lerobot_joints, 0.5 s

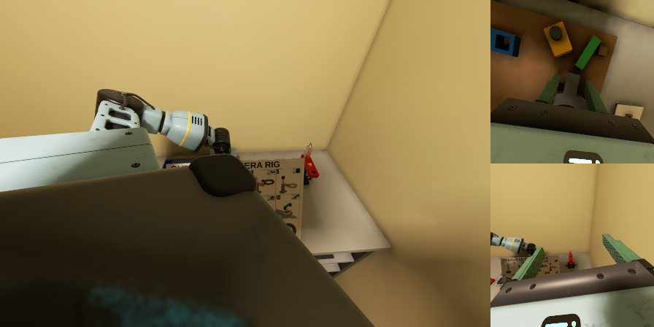R joints 87 33 -22 137 -111 69 22, 379 -63 1371, 52 85 -7, 84 -50 20, 110. L joints 95 92 -110 103 -119 56 86, 342 609 839, 14 27 -95, 88 -48 0, 47. Torso joints 474. Base. Head 57 43. Camera 112 70 1399, 39 61 -69, 84 -54 0
{"right_j1.pos": 87.5, "right_j2.pos": 33.4, "right_j3.pos": -22.3, "right_j4.pos": 137.4, "right_j5.pos": -110.6, "right_j6.pos": 69.3, "right_j7.pos": 22.4, "right_grip.pos": 100, "left_j1.pos": 95.4, "left_j2.pos": 91.9, "left_j3.pos": -110.3, "left_j4.pos": 103.4, "left_j5.pos": -118.7, "left_j6.pos": 55.7, "left_j7.pos": 86.5, "left_grip.pos": 42, "t1.pos": 473.9, "forward.pos": 0.0, "left.pos": 0.0, "turn_left.pos": 0.0, "pan.pos": 57.4, "tilt.pos": 43.3}

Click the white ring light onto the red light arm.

{"right_j1.pos": 87.5, "right_j2.pos": 33.4, "right_j3.pos": -22.3, "right_j4.pos": 137.4, "right_j5.pos": -110.6, "right_j6.pos": 69.3, "right_j7.pos": 22.4, "right_grip.pos": 100, "left_j1.pos": 95.1, "left_j2.pos": 91.8, "left_j3.pos": -110.3, "left_j4.pos": 103.4, "left_j5.pos": -119.3, "left_j6.pos": 55.5, "left_j7.pos": 87.1, "left_grip.pos": 4, "t1.pos": 473.9, "forward.pos": 0.0, "left.pos": 0.0, "turn_left.pos": 0.0, "pan.pos": 57.3, "tilt.pos": 43.3}
